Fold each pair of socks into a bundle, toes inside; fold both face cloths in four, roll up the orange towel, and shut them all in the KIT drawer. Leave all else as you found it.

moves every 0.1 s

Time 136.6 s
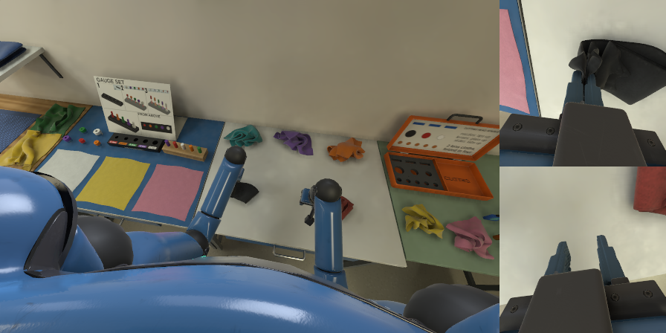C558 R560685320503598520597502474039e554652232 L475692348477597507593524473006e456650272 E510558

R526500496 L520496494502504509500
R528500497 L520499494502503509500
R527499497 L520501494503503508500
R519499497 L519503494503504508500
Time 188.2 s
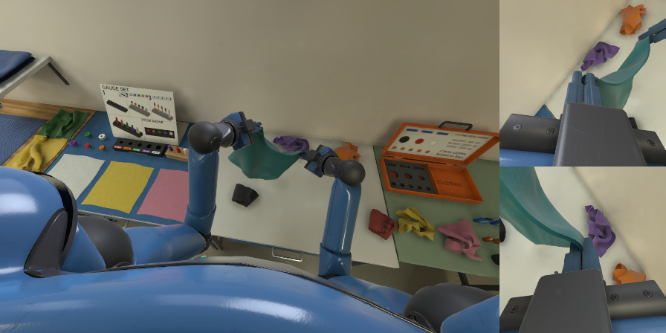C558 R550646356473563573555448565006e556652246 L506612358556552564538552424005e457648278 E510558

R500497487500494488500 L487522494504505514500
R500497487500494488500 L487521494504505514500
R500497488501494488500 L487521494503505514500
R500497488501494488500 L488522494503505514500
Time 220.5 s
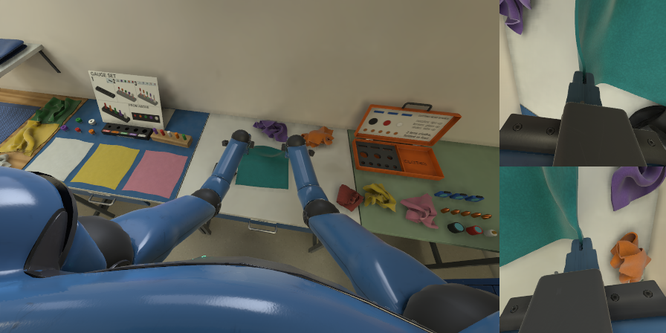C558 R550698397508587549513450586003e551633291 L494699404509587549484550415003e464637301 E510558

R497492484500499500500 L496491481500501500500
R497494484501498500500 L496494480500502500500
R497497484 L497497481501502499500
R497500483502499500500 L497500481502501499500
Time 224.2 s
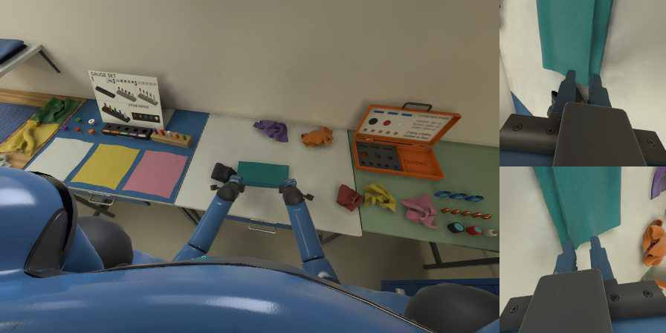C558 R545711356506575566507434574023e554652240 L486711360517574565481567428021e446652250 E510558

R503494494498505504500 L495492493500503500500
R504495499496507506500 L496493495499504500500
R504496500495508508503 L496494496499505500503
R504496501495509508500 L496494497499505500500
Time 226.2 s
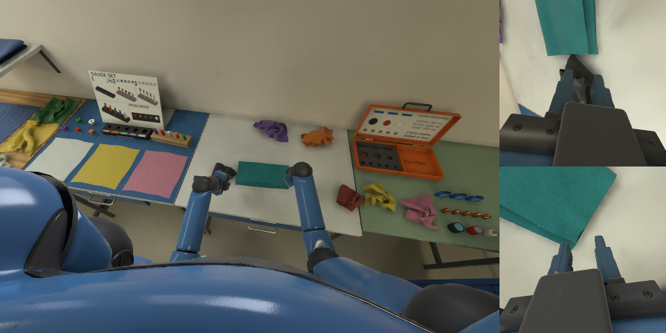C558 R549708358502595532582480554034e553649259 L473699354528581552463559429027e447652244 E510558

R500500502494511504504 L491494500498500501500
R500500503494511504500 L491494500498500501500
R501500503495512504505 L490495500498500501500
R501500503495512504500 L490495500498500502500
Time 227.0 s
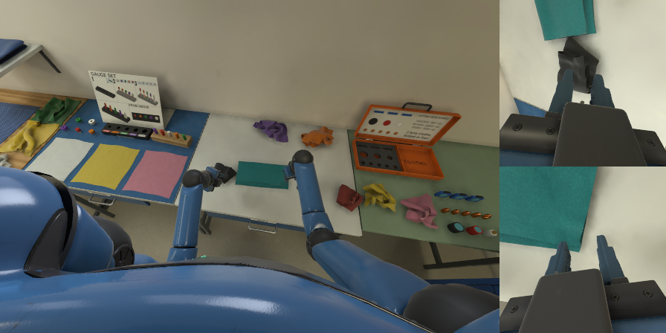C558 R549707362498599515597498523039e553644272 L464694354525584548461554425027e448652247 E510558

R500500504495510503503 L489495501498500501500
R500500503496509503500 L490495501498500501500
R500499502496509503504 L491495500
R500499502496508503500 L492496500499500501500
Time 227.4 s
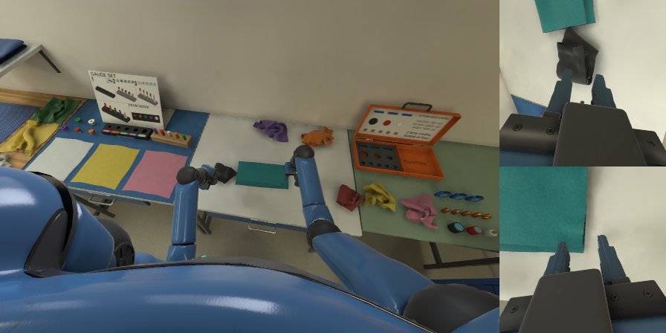C558 R549708363496599509599503510041e553642277 L460692354524586546460552424030e448652248 E510558

R499500502497506502500 L493497500
R500500502498505502500 L494497501499500501500
R500500501498504502500 L496498501
R500499501 L497498501
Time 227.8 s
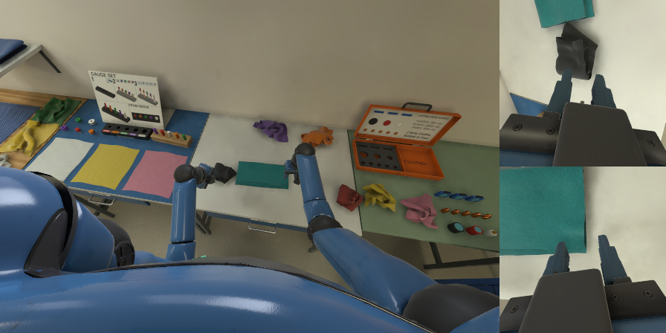C558 R549708363493600505600507502043e554640281 L457691355523587544460550424030e448652250 E510558

R500499501500501500500
R500500500500501500500
hold
hold
L500500499
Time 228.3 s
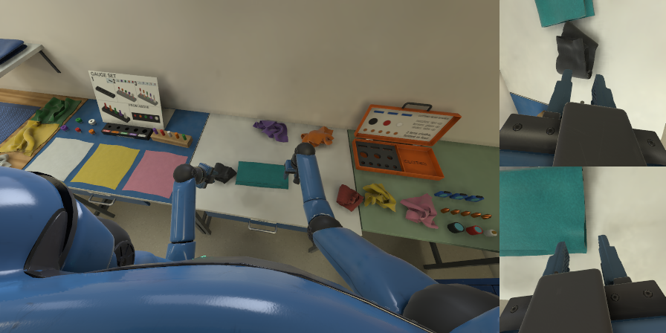C558 R549708364493600505600507501043e554640281 L457690355523587544460550424030e448652250 E510558

R500499499 L500500498
R501499497 L501499497 B502501500
R502500495 L502499495 B504503500
R502500494 L503500494 B506504500
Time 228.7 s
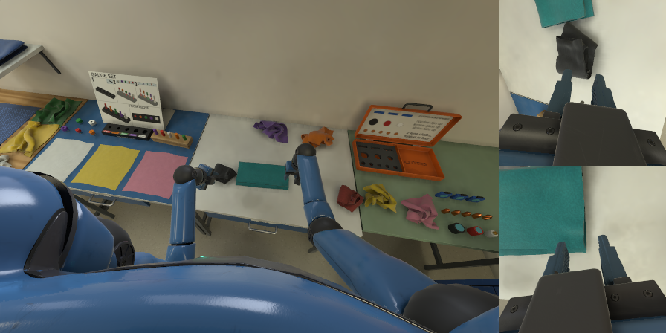C558 R550707362493600506600507501043e554641280 L457690353523586545460550424030e448652249 E510558

R503501493 L503501493 B507504500
R504501491 L503501492 B508505500
R505500490 L504500490 B509506500
R505500488 L505500488 B511507500
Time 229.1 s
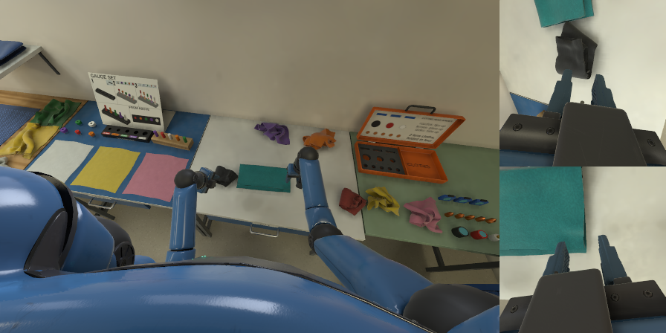C558 R551708358493600505600507501043e555643275 L459690350523587544459550424030e448652244 E510558

R505499487 L506500487 B512507500
R505500486 L506500487 B512508500
R506500487 L506500486 B512508500
R506500485 L506500485 B513508500
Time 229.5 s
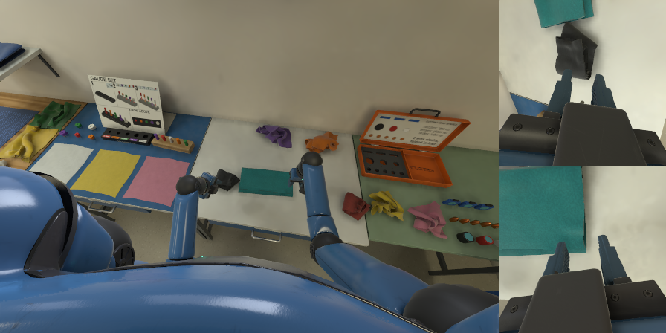C558 R554707352493600506600507501043e556646269 L462690343523587544460550424030e448651237 E510558

R506500485 L506500485 B513508500
R506500485 L506500485 B513509500
R506500485 L506500486 B513509500
R506500486 L506499486 B513508500
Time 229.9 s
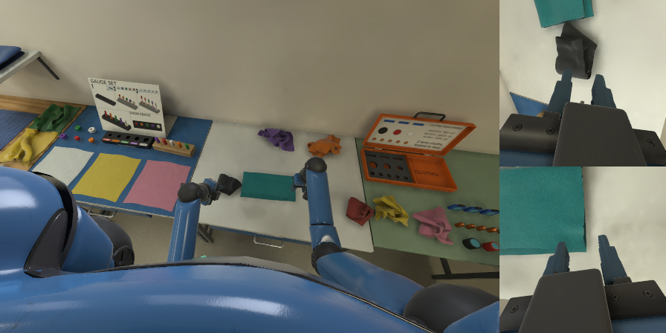C558 R557708345493600506600507501043e556648262 L465690336523586545460550424030e447650231 E510558

R505500487 L505500486 B512507500
R505500488 L505500488 B511507500
R505500488 L505499488 B511507500
R505500489 L504499489 B510506500
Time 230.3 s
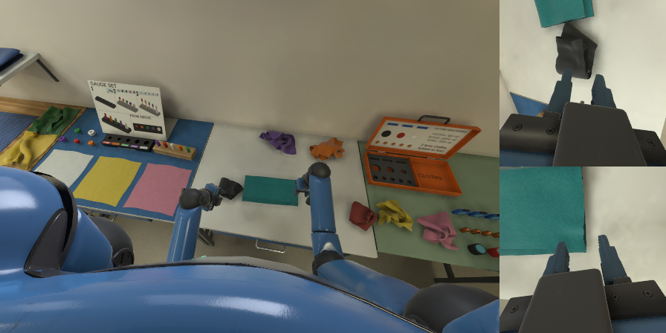C558 R559708340493600506600507501043e556649257 L467690331523586545460550424030e446648226 E510558

R504500491 L504500491 B508505500
R503500492 L504500493 B506504500
R502499493 L502500494 B505504500
R502499495 L502500495 B504503500
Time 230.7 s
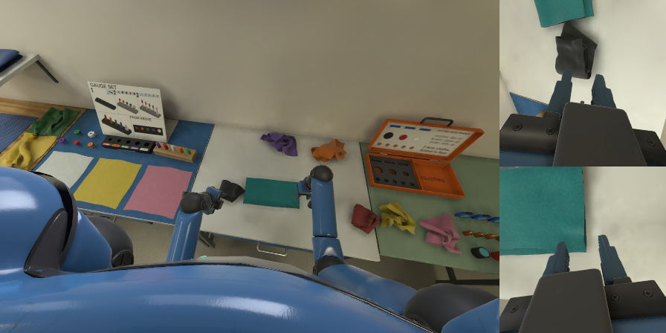C558 R560708337493600505600507501043e556650254 L468690328523587544460550424030e444647223 E510558

L501499497
hold
hold
hold
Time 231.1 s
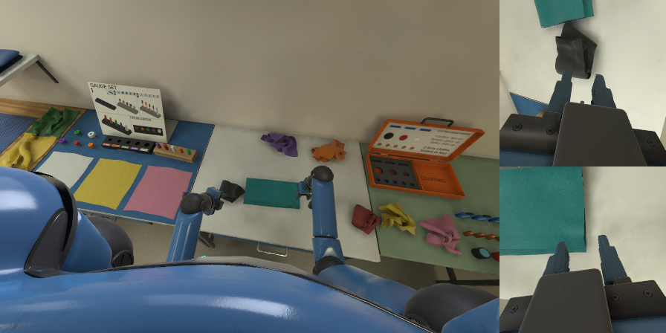C558 R561708336493600505600507501043e556650254 L468690328523586544460550424030e444647223 E510558

R500499500 L500499500
Re500506500 Le500506501
R500499500e500511500 Le500512501
Re500515501 L500499500e500516502
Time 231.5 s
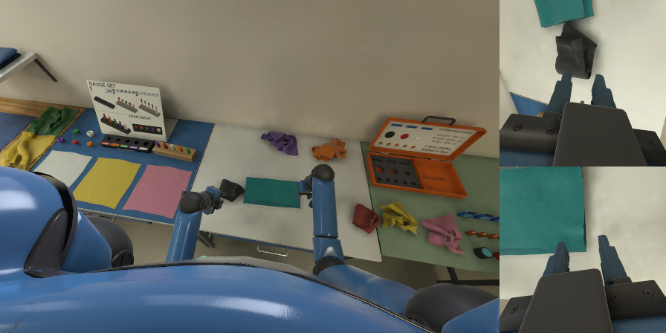C558 R561704336493600505600507501043e556649254 L468687328523586544460550424030e444646223 E510558

Re500516501 Le500517503
Re500517502 Le500519504
Re500516502 Le501518504
R500500500e500513502 L500500500e501515504
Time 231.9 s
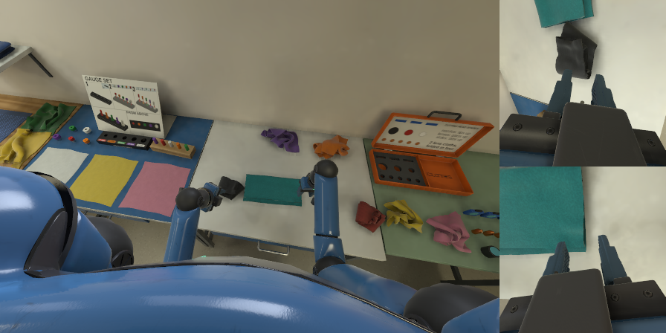C558 R561697336493600506600507501043e556649254 L468679328523586545460550424030e444646224 E510558

Re500509502 L500501500e500510503
R500501500 L500501500e500506501
hold
R500500500
hold
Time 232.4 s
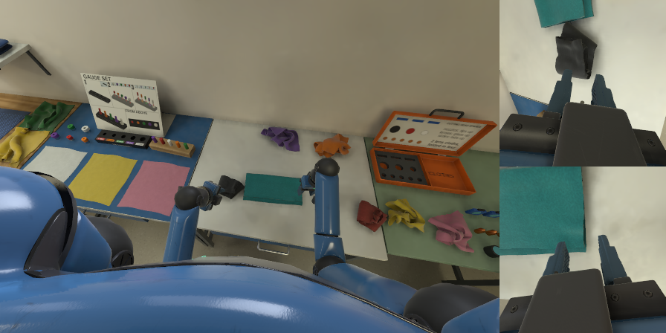C558 R561695337493600506600507501043e556650255 L468678328523586544460550424030e444647225 E510558

hold
R498501503500501500500
R497503508499502500500
R496505513498503501500
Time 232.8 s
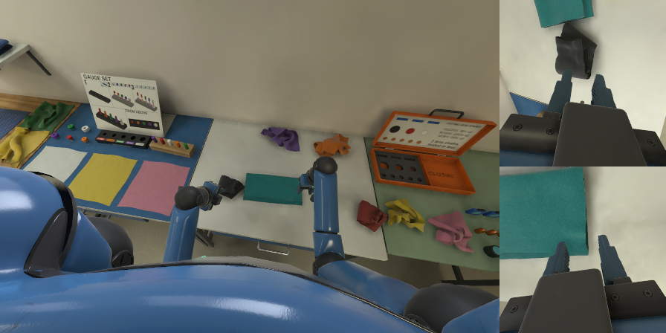C558 R560696339493600504600507499043e556650257 L468678328523586544460550424030e444647225 E510558

R495507516498503501503
R496509515498504501500
R497511512498504501500
R497512508498504501500
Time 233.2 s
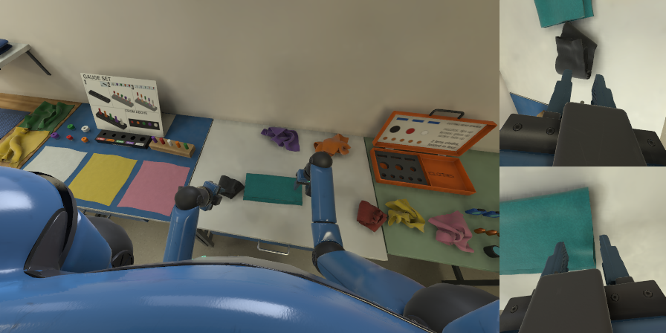C558 R558700345492600501599508493046e557648264 L468678328523587544460550424030e444647225 E510558

R498512504499503500500
R499514501500502500500
R500515500
R500512500
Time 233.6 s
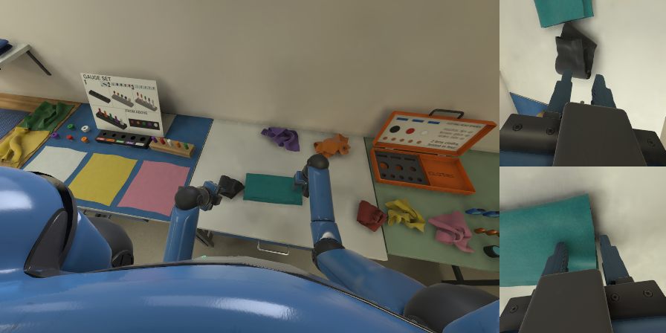C558 R558707346492600501599509490046e557647265 L468678328523586544460550424030e444647225 E510558

R500508500
R500505500
hold
hold
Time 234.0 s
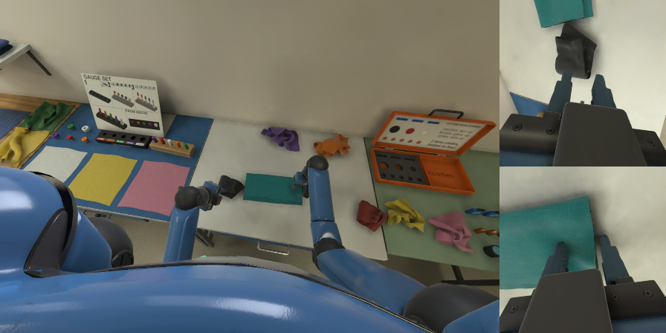C558 R558708346491600501599509490046e557647266 L468678328523586545460550424030e444647225 E510558

hold
R499502500499500500496
R498502500500500501489
R497503500500500502500
R497502500500500502483
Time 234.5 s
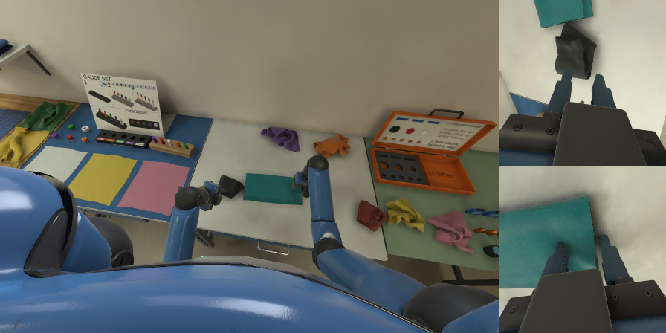C558 R557708346490599501599510490046e557647266 L468678328523586544460550424030e444647225 E510558

R496502500500500502500
R497502500500500502490
R497503499500500502500
R498503499500500502490
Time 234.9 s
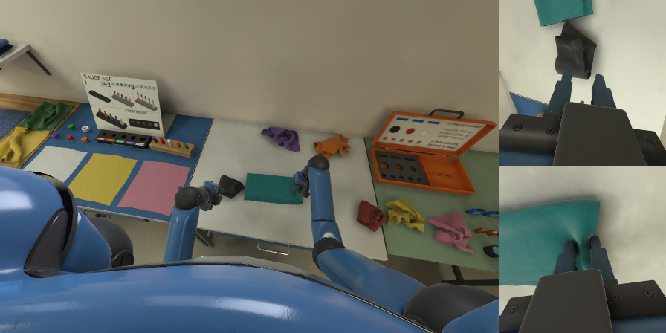C558 R556708346486599502598514490023e557647266 L468678328523586544460550424030e444647225 E510558

R498502499500500503490
R498503499500500502494
R498503500500500502500
R498503500499500502494
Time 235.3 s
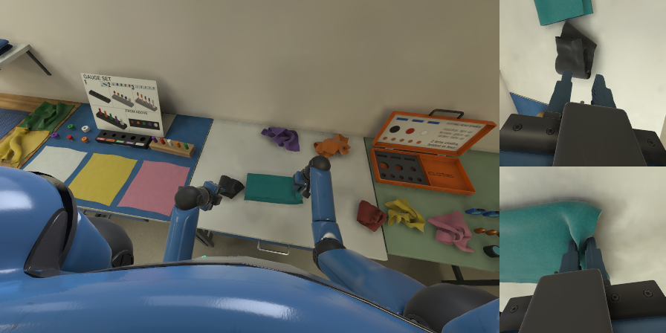C558 R555708346482598502598518490013e557647266 L468678328523586545460550424030e444647225 E510558

R498503499499500502500
R498504499500500503495
R498504499500500502495
R498504499500500501495
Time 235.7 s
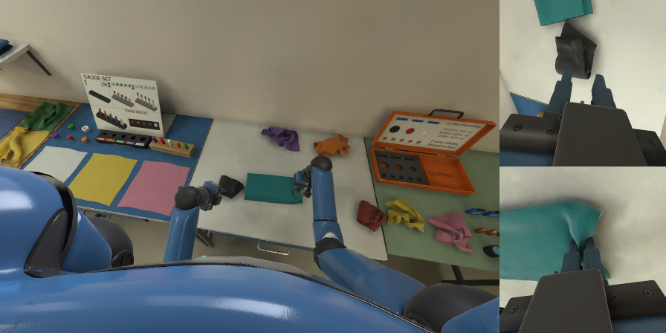C558 R554707347479598503597521490009e558647266 L468678328523586545460550424030e444647225 E510558

hold
R499505499499500501500
hold
hold
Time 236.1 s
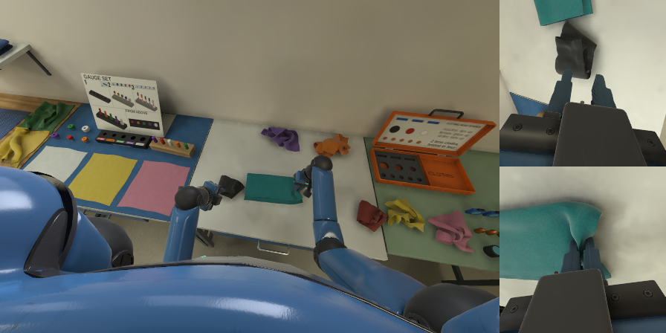C558 R554707347478597502597522490009e558647266 L468678328523586545460550424030e444647225 E510558

R498503499 L500500501
R498501499500500499500 L499500501
R498497499499500498500 L498500501
R498492499499500498500 L497500501
